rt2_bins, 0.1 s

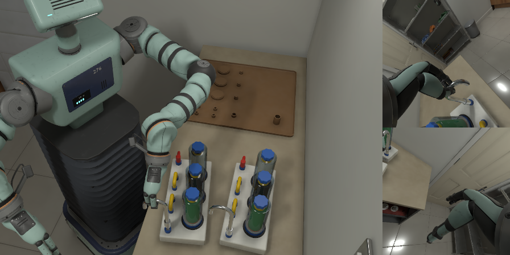R 471 -404 1127, 0 0 -100, 100 0 0, 81, tips 13 -10 103, 18 89 104, 3 90 105. L 517 -127 1028, 1 0 -100, -59 81 -1, 7, tips 13 -29 104, 17 -49 105, 4 -49 106. Base. Camera 951 -449 1906, -45 50 -74, 74 67 0

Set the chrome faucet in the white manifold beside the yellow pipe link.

0 128 128 128 128 128 128 0 128 128 128 128 128 128 128 128 128 128 128 127 128 128 128 255 128 128 128 128 128 128 128 128 128 128 128 128
